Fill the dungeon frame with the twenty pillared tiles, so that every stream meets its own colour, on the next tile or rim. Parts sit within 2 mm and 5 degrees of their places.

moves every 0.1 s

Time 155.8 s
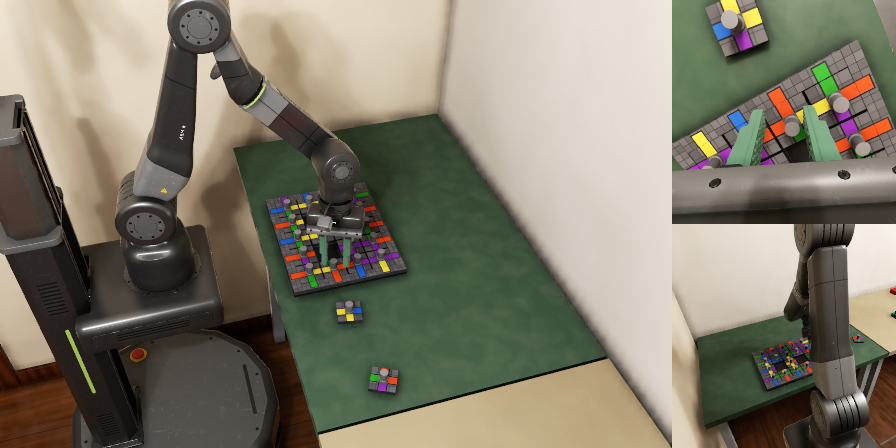C543 R502755489499599483401502515034e445626509

R515488456503499500500
R517496451504500500500
R518500449504500500500
R518500448504499500500
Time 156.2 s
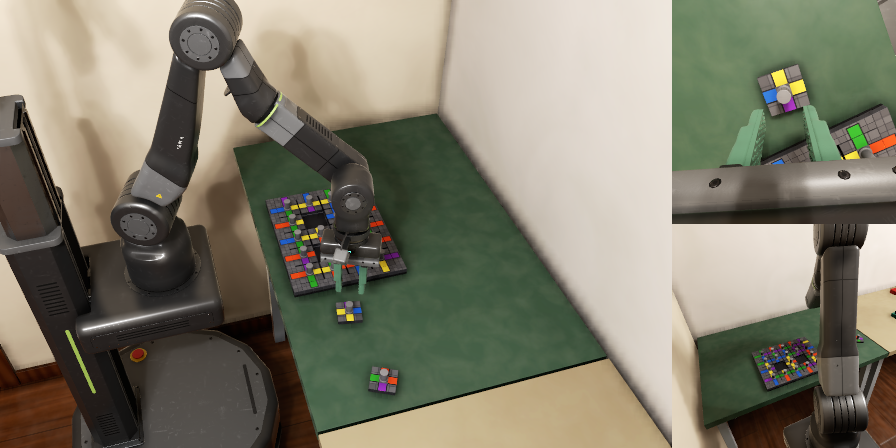C543 R510754468500599490401501515034e449628499

R518500448503499500500
R518499449503500500500
R518499449504499500500
R518500449504499499500
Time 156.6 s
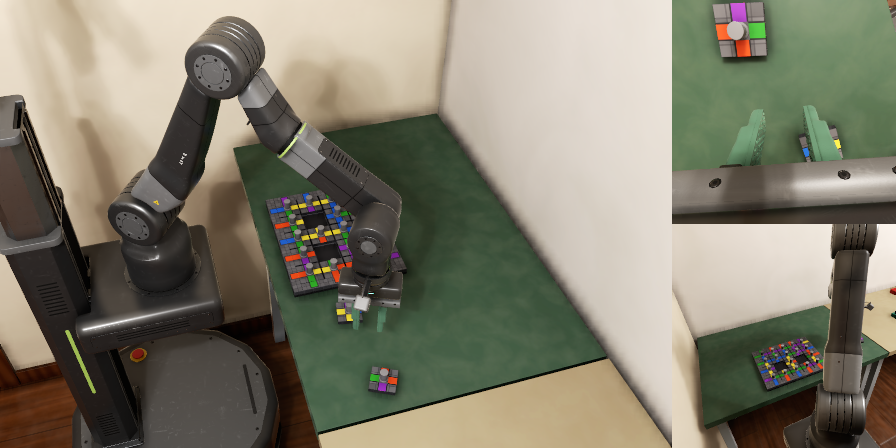C543 R518754444500600496401500513034e458633486

R517502452503500499500
R514503458502500500500
R510508471502500500500
R505511484
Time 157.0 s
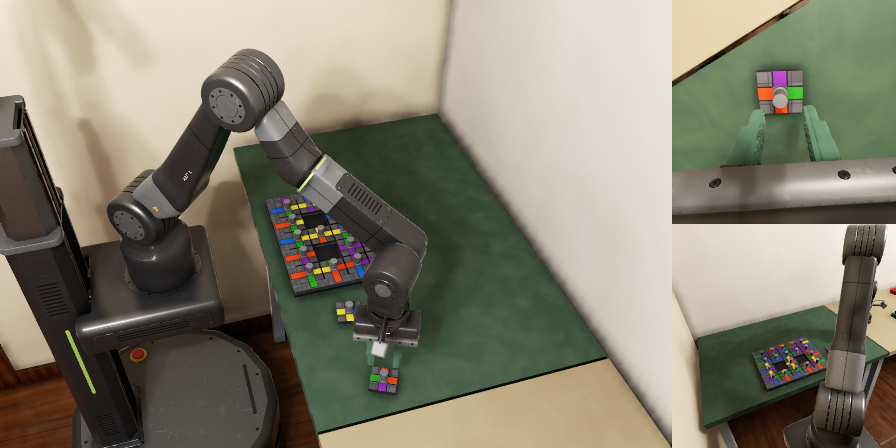C543 R523757428500600500401500513034e465641475

R502508493
hold
hold
hold
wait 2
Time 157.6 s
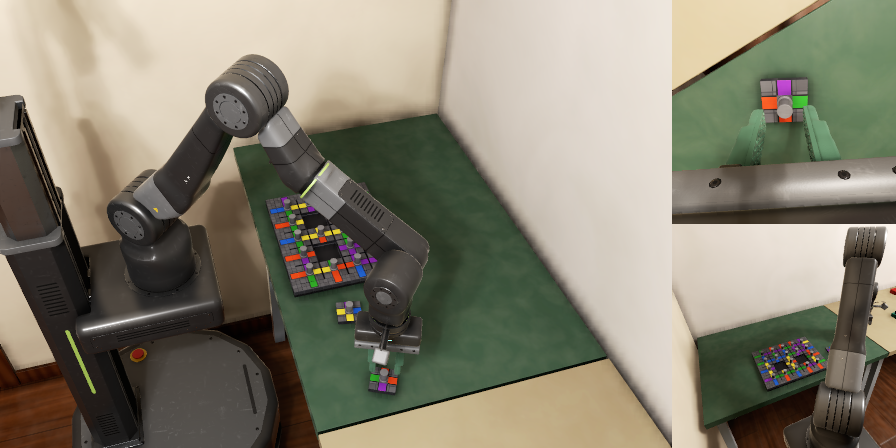C543 R524758427500600500401500513034e467642473

R498498502
hold
hold
hold
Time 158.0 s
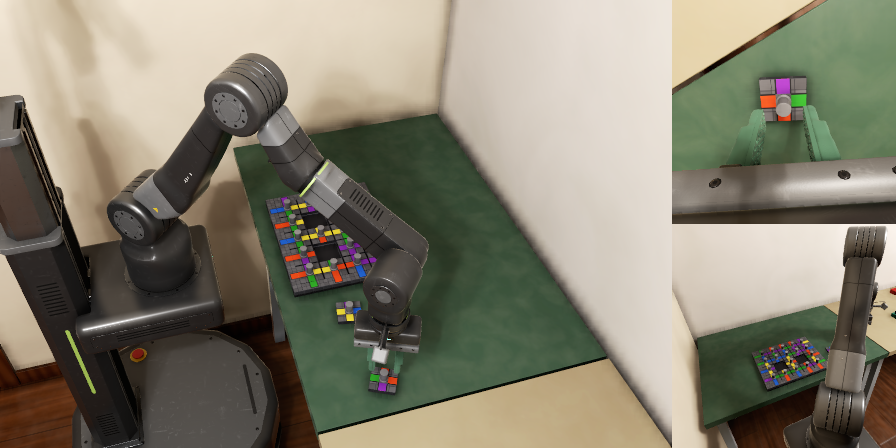C543 R523758427500600500401500513034e466642474

R499509500500499500494
R499518499
R499517499
R499511500500500500494
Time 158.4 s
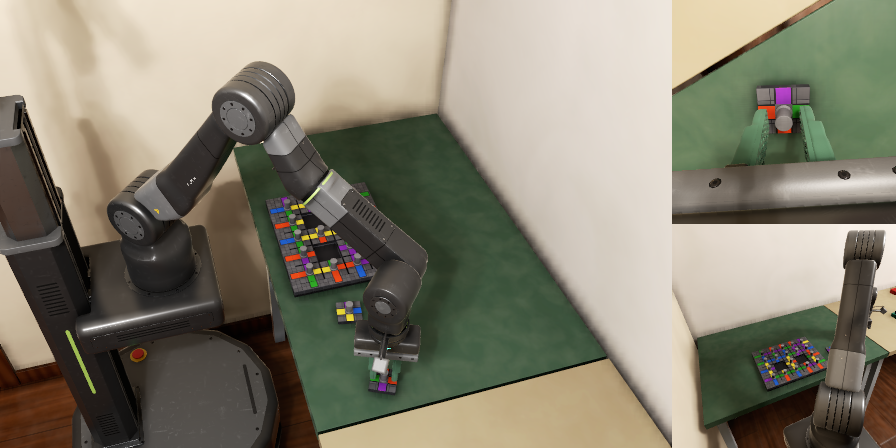C543 R523764427500600500401500513022e469644472

R499505501
R499501501500500500494
R499499500
R499499500500501500494
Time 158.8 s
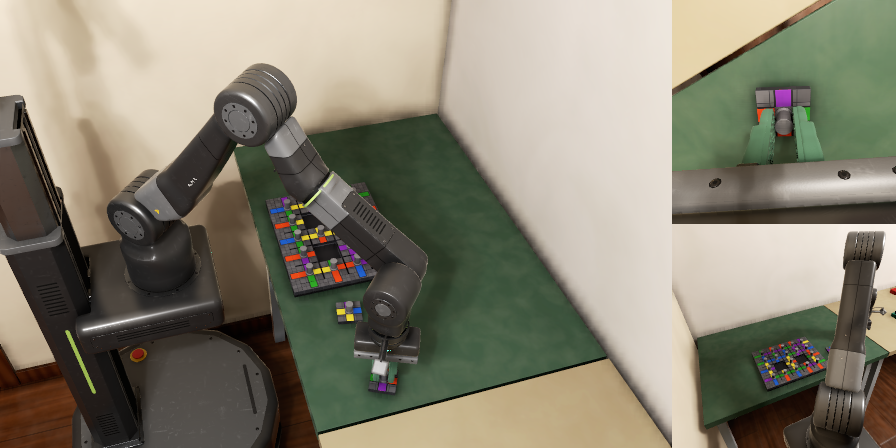C543 R523765427500600500401500513015e470645472

hold
hold
hold
R499498501500500499495
R499489501
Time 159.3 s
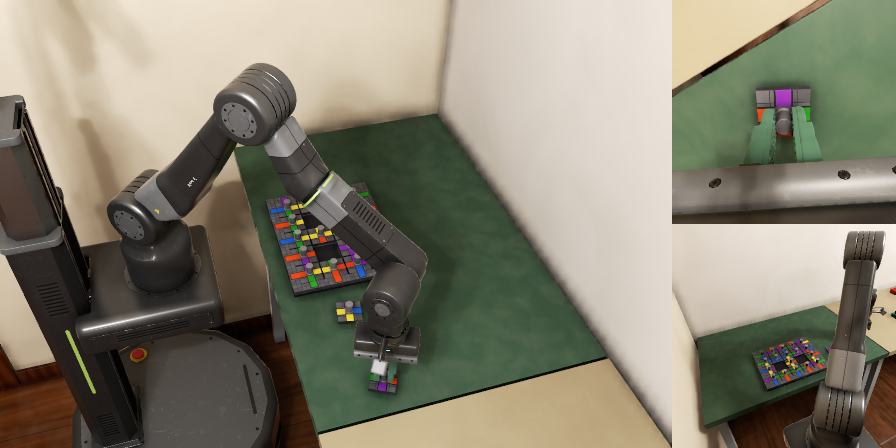C543 R523765427500600500401500513014e470645472

R499478502500498500500
R496468509500491500500
R492464520500483500500
R488473535501474499500
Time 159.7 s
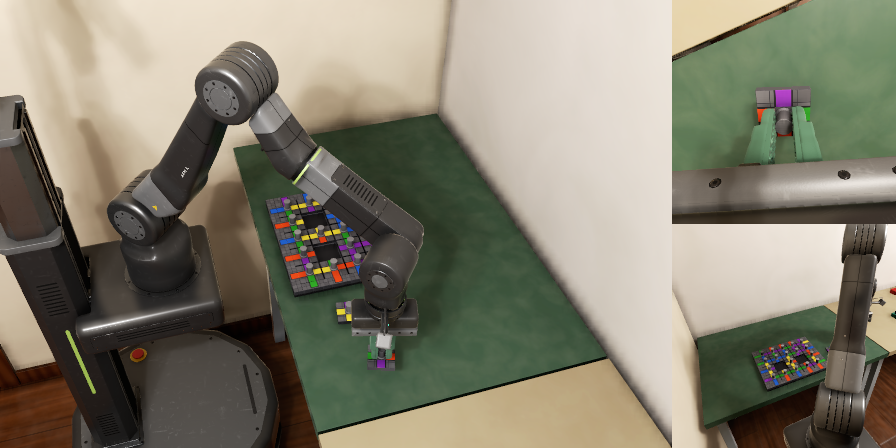C543 R521751433501600500400501495014e463638477

R484486546501468499500
R482495551501465499500
R481498552502465499500
R482499551502465498500
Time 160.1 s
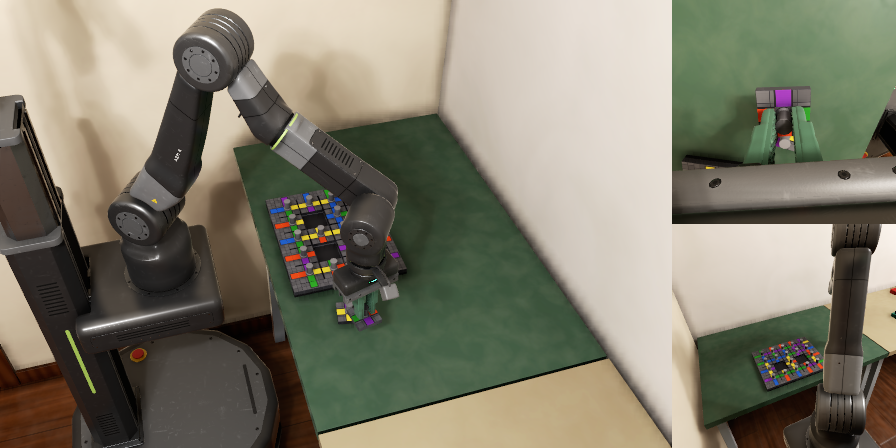C543 R514750455502600503417503445014e454631488

R482499551501465498500
R481499552501464498500
R482499552501464498500
R482499552501465498500
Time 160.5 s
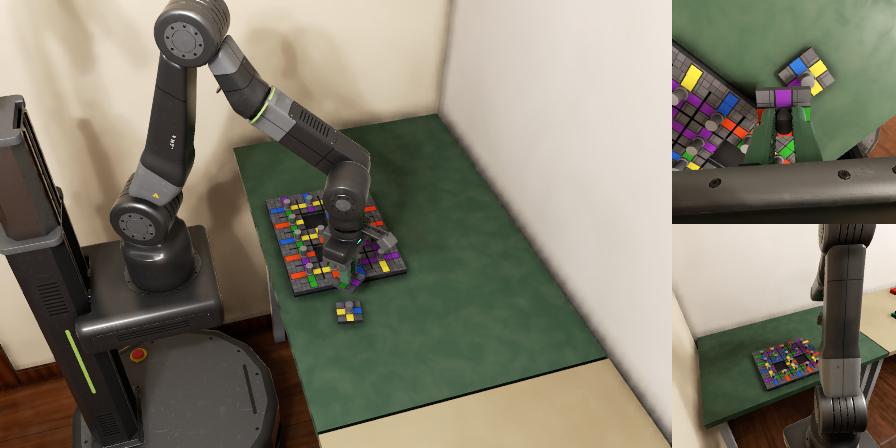C543 R507749478503600505458506410014e444626498

R482500552501465497500
R482500551501465497500
R482501550501466497500
R484508545501470497500
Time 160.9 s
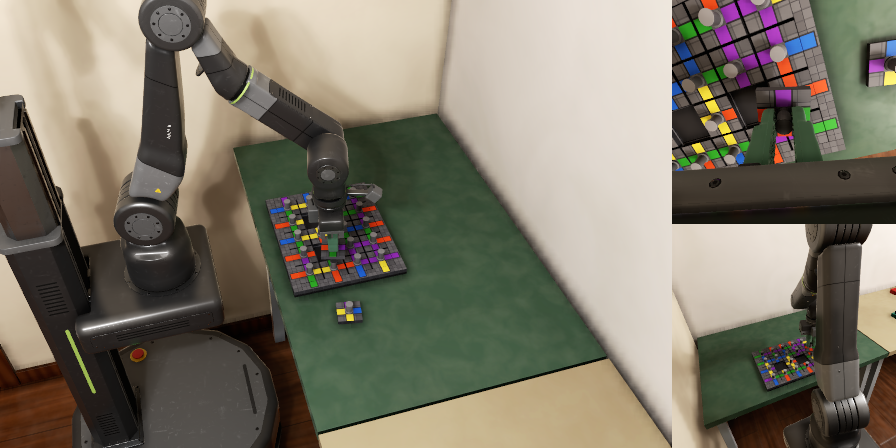C543 R499750500504600507509507401014e436623505

R487516538501475498500
R493520523501482499500
R498520508500490499500
R499512501500496499500
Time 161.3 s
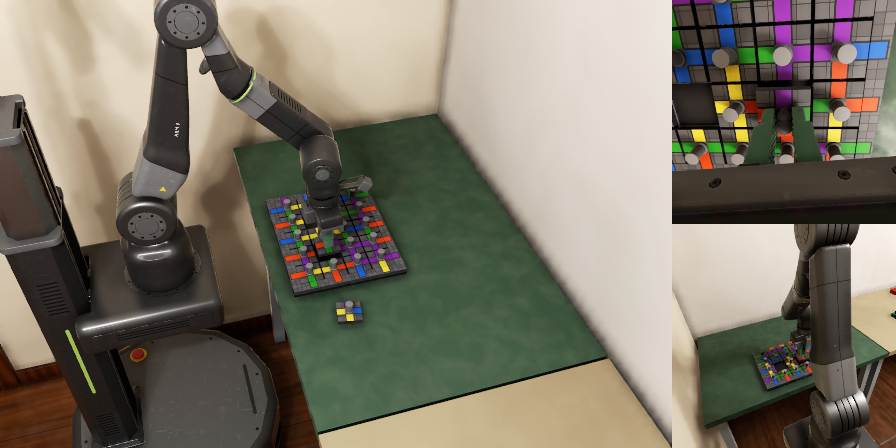C543 R497759509504600508532507405014e440624510

hold
hold
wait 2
R500500499
hold
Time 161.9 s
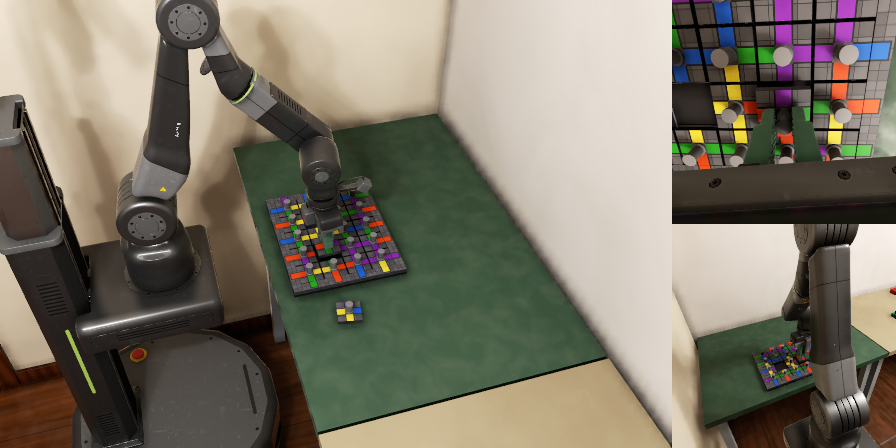C543 R497759509505600509532507405014e441625510

R500500499
hold
hold
hold
R500505501
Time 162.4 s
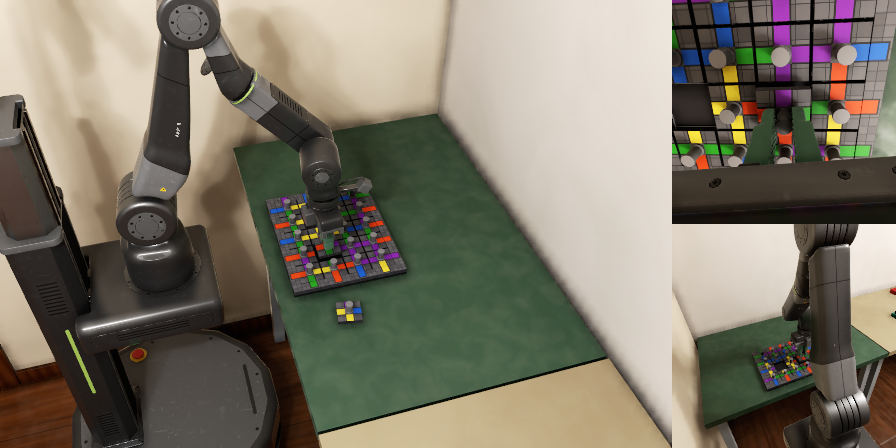C543 R497759508505600509532507405014e441625510

R500510501500499500500
R500509501
R500504500
R498501499
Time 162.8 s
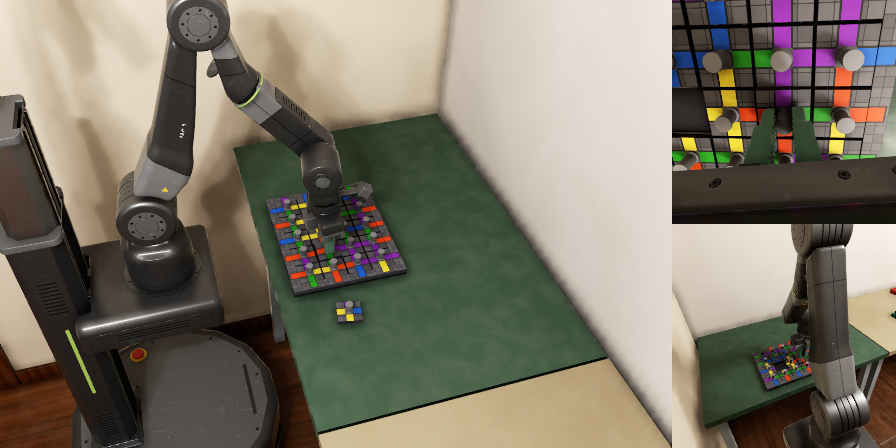C543 R497762509505600509533507406014e444626510

R497500497499500500500
R498502498495500502500
R500504500491500504500
R500504500493500504500
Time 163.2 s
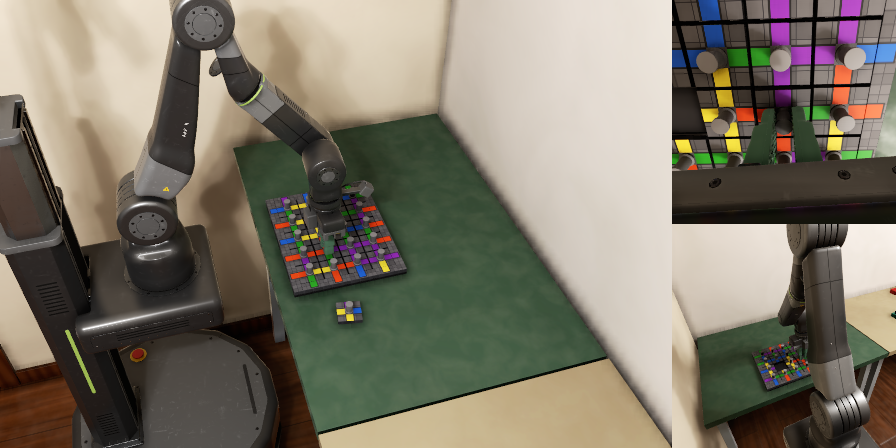C543 R497763508501600500533500406014e446627512

hold
R499501499500500500500
hold
R499501499500500500520
hold
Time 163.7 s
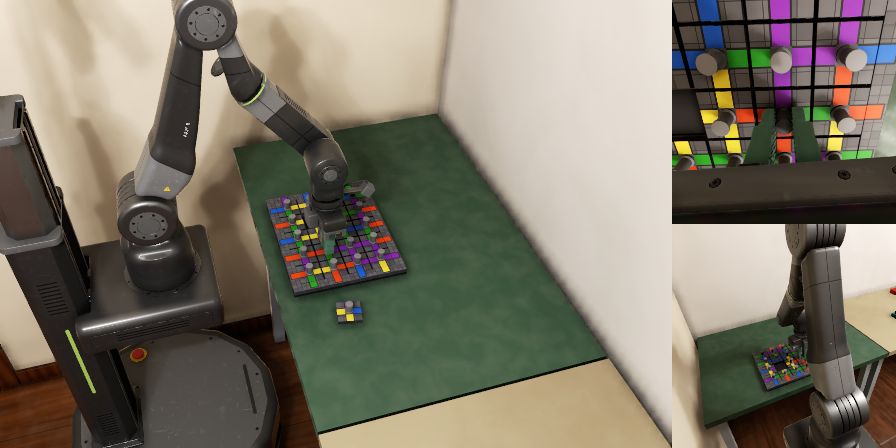C543 R497763509500600500533500406014e447627513

hold
hold
hold
hold
R500498500
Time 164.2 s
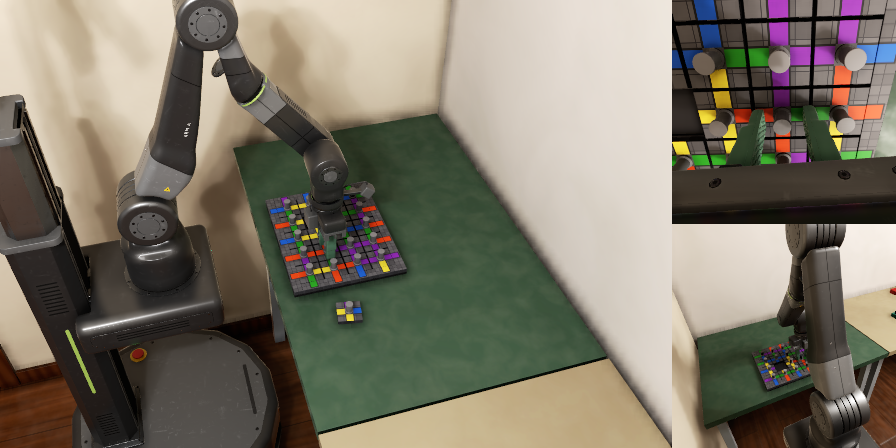C543 R497764508500600500533500405034e447627513

R499490500
R500481497
R504477485
R508479472500501500500
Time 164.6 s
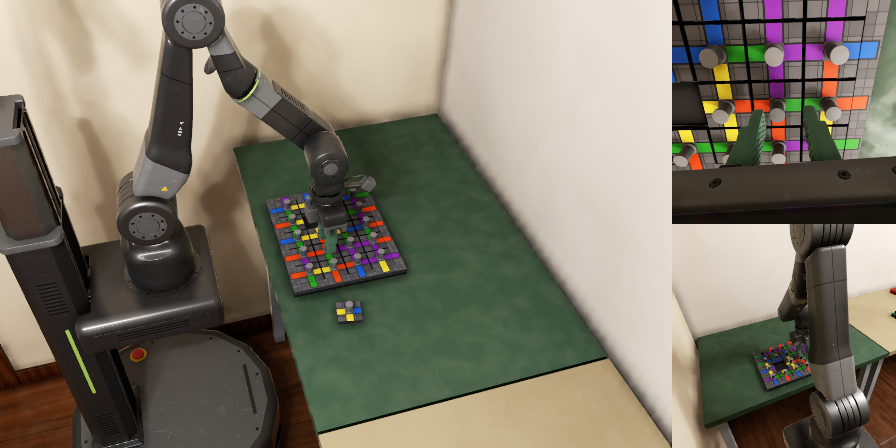C543 R498757506500600500533500406034e441625510

R511487461
R513495454
R514499451500501500500
R514500452
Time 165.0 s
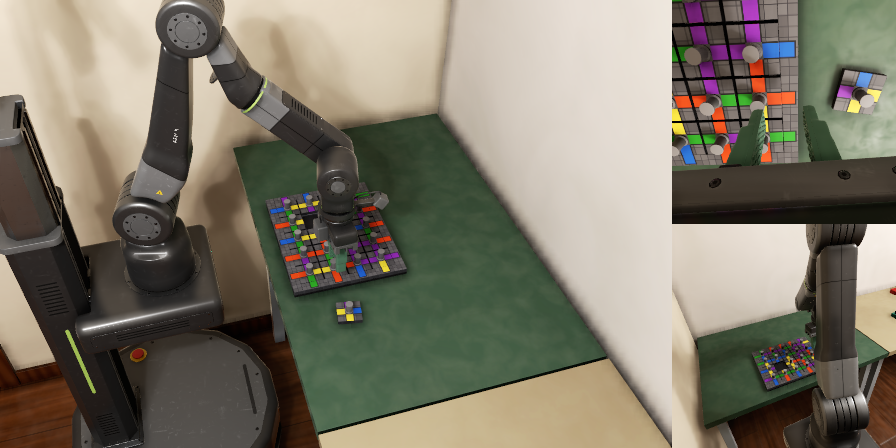C543 R503753486500600501531500405034e444625503

R513502455
R511505460499501500500
R508509472
R504512485
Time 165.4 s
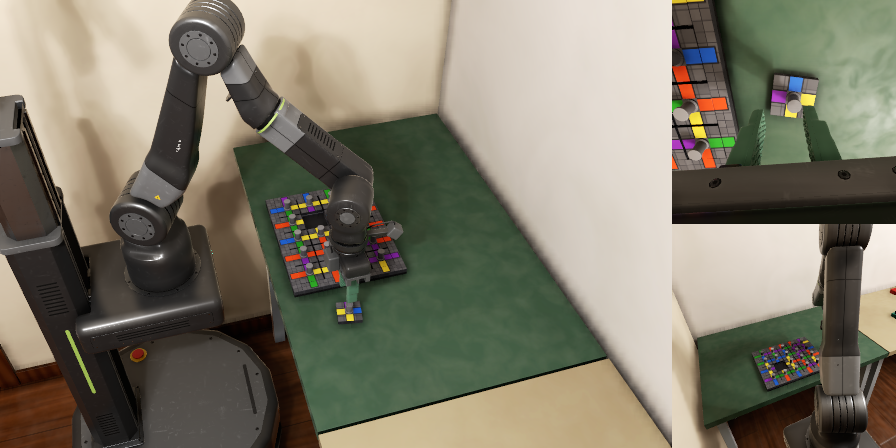C543 R508756469500600500530501405034e451629495

R501508494
hold
hold
hold
hold
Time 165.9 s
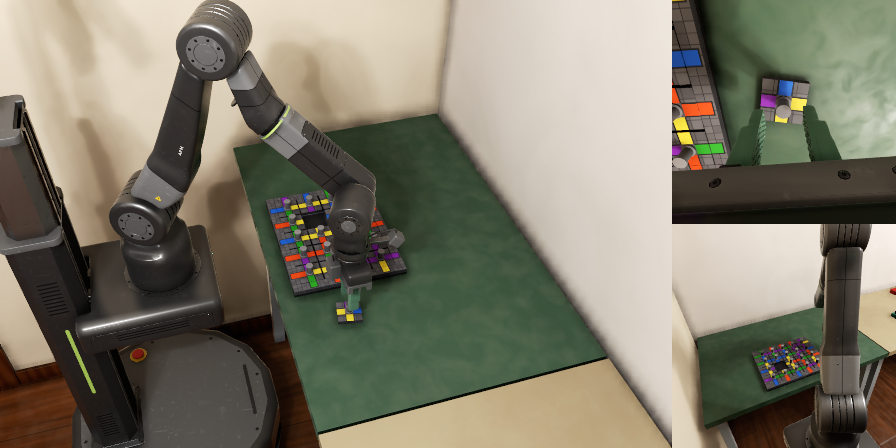C543 R508758468500600500530500405034e453630494

R499500501
hold
R498499501
hold
R499499501
hold
R500501501500500500494
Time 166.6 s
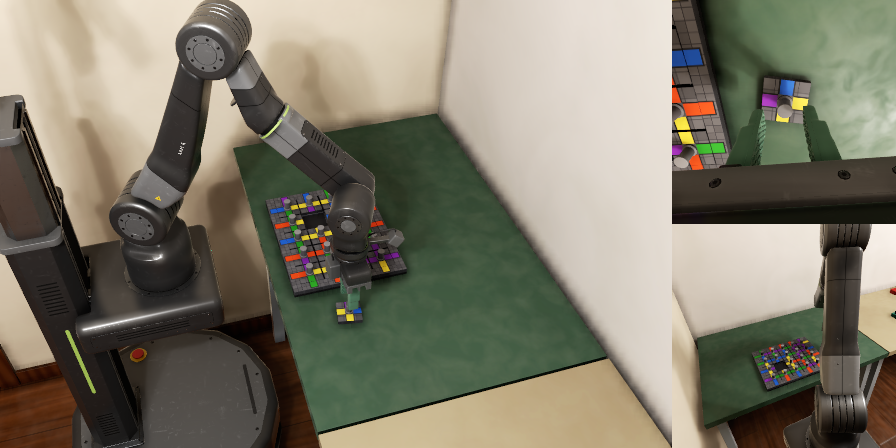C543 R508758468500600500530500405034e453630495

R500509500
R500517500
R499517500
R499511500
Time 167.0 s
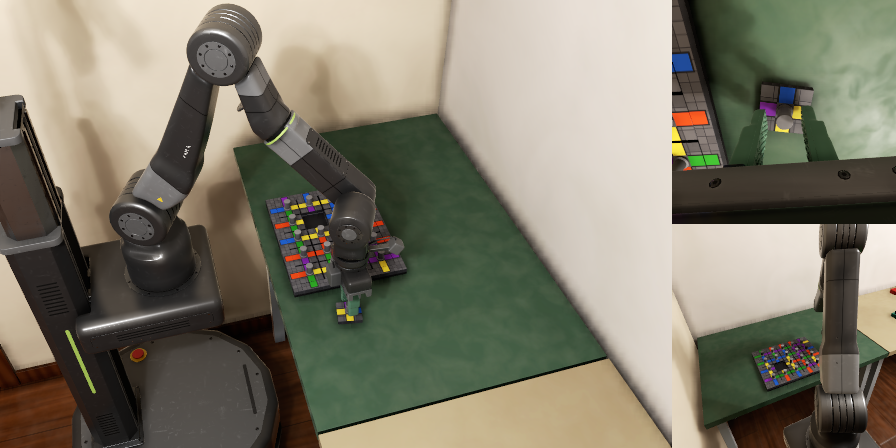C543 R508764468500600500530500405028e457632494

R499505500500500500494
hold
R499499501500500499494
hold
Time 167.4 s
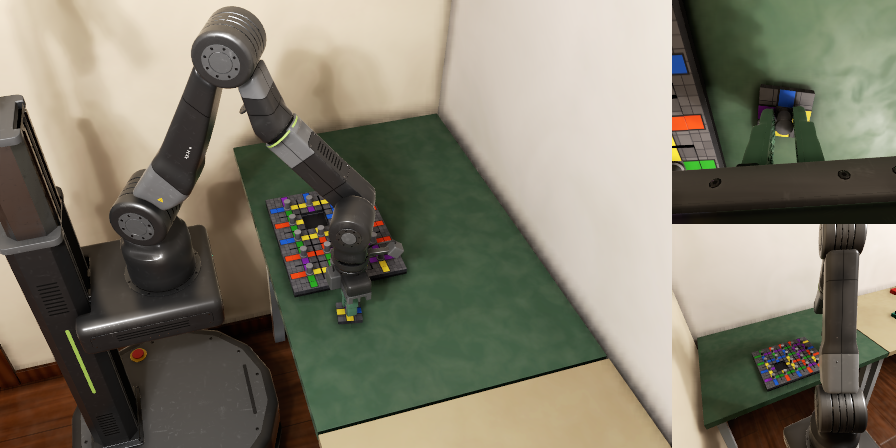C543 R508765468500600500530500405016e458633493

R500499500500500500494
R500500500
hold
R499498501
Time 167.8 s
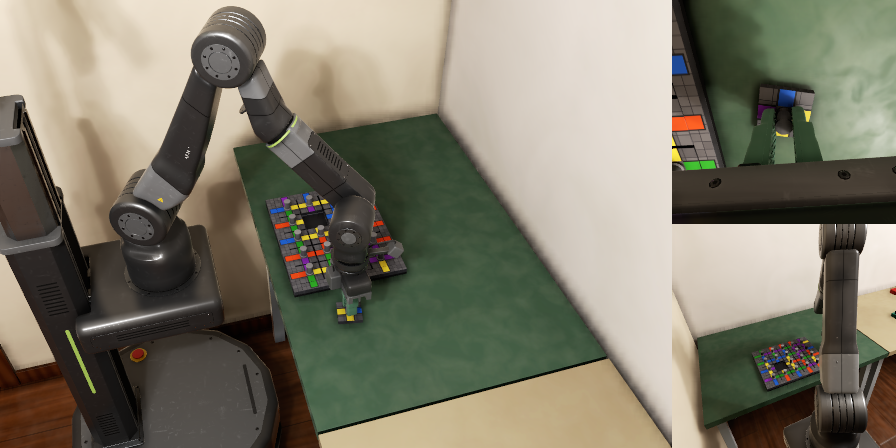C543 R508765468500600500530500405014e459633493

R499490501500500500495
R499479502
R496469508500499499500
R493465518500498499500
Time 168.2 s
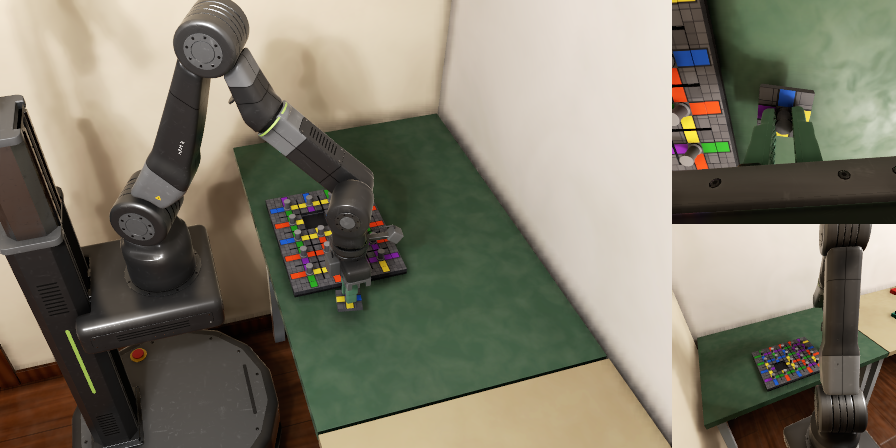C543 R508755470501600500531500405014e452629495

R490473532499497499500
R487486543499497499500
R485495548499497499500
R485498549499496498500
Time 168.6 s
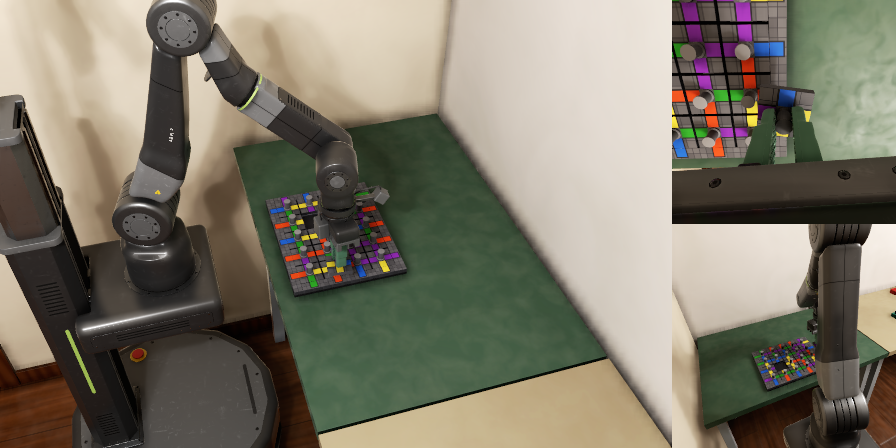C543 R502749489503600498536497407014e440624503

R486499550500496498500
R485500550500496498500
R485500549500496498500
R485500549499497499500
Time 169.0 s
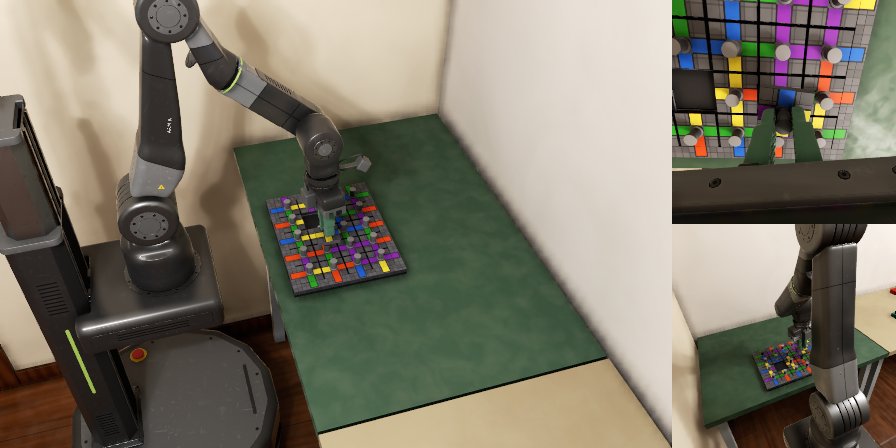C543 R496749511506600496541494409014e432622510

R485500550499497499500
R486502549500496499500
R487509543500496499500
R490517535500497499500
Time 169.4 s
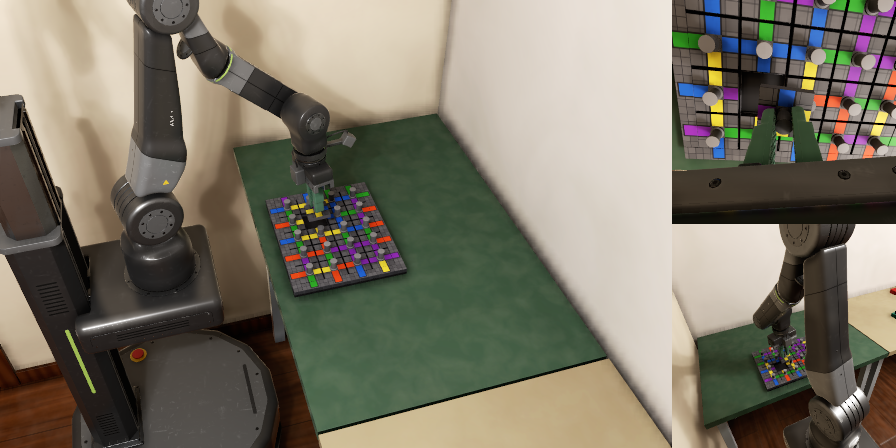C543 R491752531508600495546492411014e429622517

R495521521
R498520508
R499512501
hold
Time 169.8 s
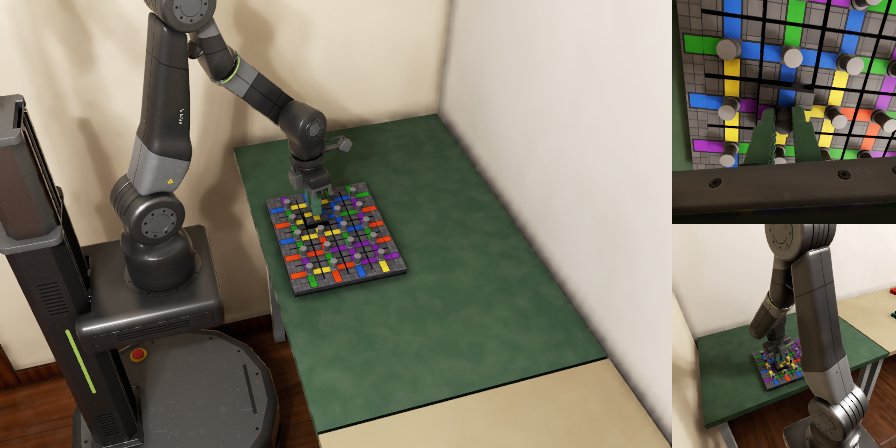C543 R490759535508600495546492412014e435624522

hold
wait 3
R500500499
R501500499
hold
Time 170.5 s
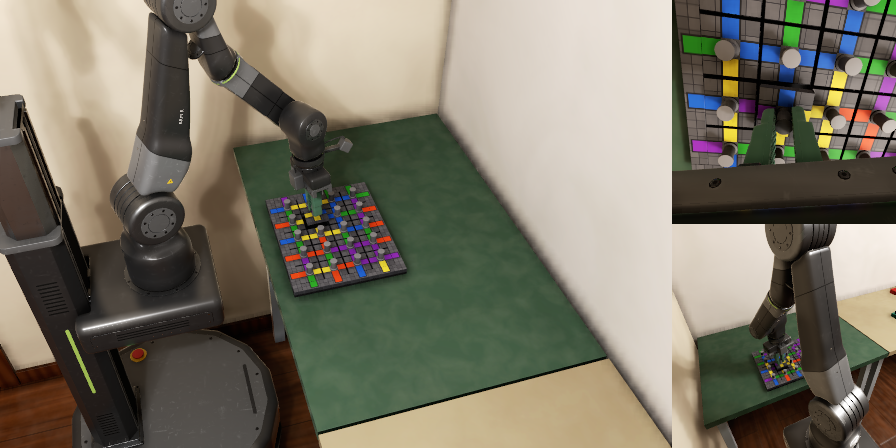C543 R490759534508600496546492412014e435624522

hold
hold
R499505499499499499500
R499510499499499498500
R499509500
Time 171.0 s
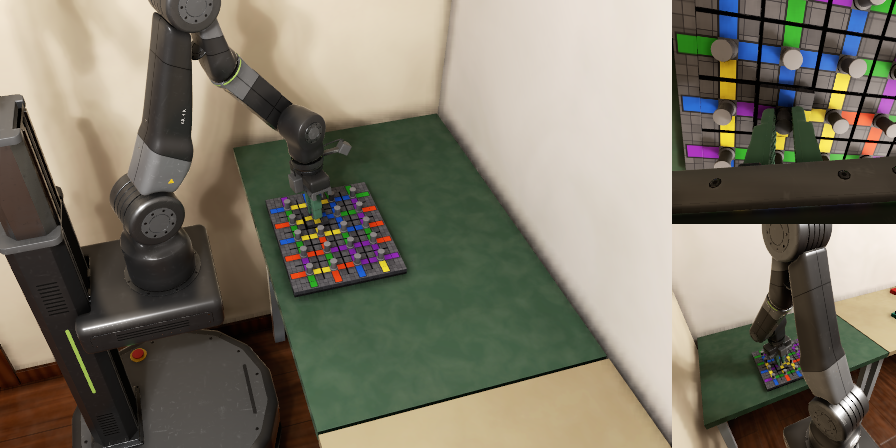C543 R490762534509599495547491412014e437625524

R499504500
R498501500
R497500501500499501500
R498502500502500505500
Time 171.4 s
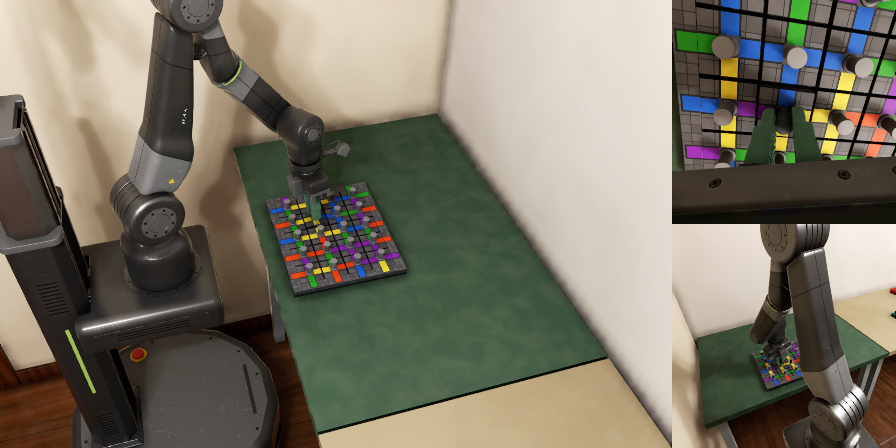C543 R489762535508600495548491412014e437626525

R500504500505500508500
R500504500504500506500
hold
hold
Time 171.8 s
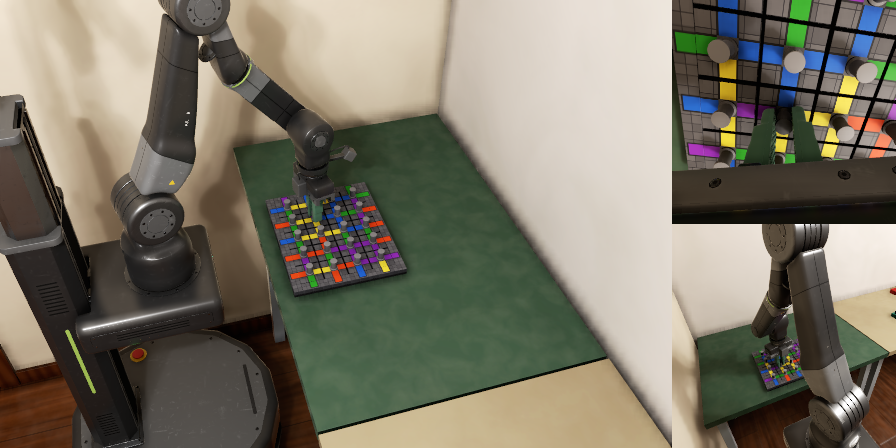C543 R490763534502600499548499412014e440626524

R498501500500500500536
hold
hold
hold
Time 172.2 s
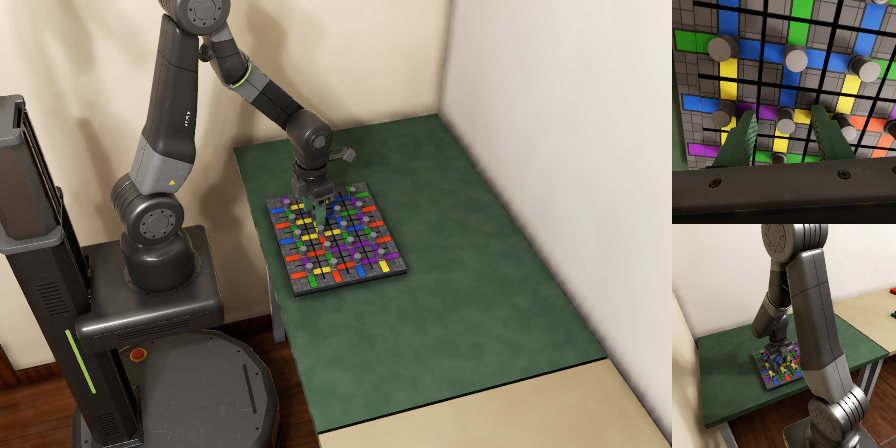C543 R489764535501600499548499412050e441627524

hold
hold
R500498500
R500491500
R499483500
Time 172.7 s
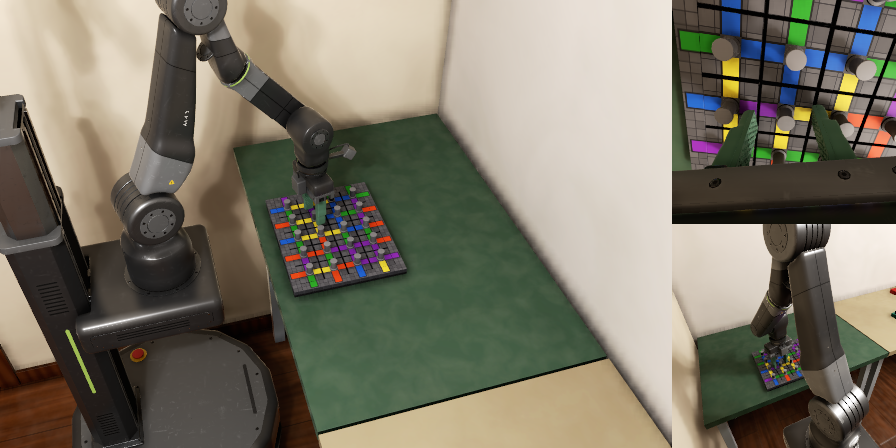C543 R489761535501600499548499412050e439626524

R498473499
R498465499500500501500
R496460498
R494459497
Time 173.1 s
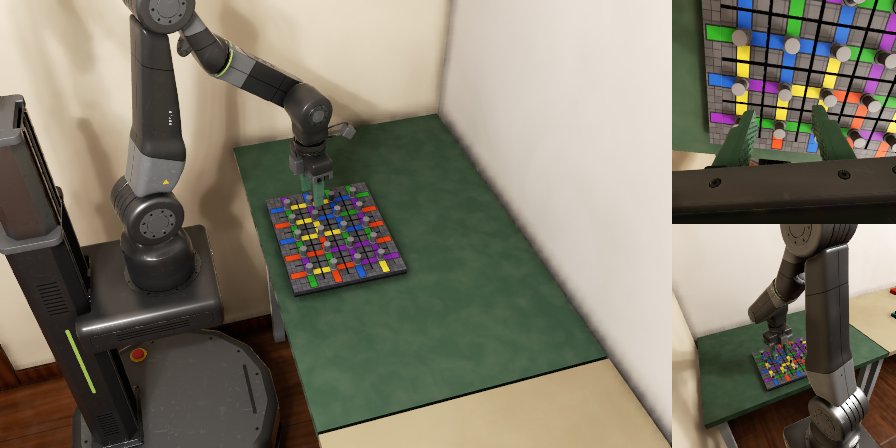C543 R488745534501600499548499412050e427622516

R491462496
R490466496501500500500
R490475496
R491484497500500501500
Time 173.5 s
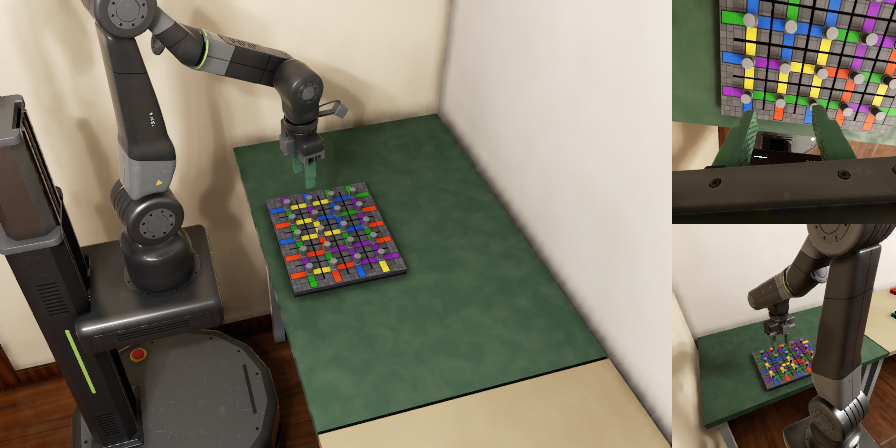C543 R484732532501600500548500412050e414619508

R494492498
hold
R500500500
hold
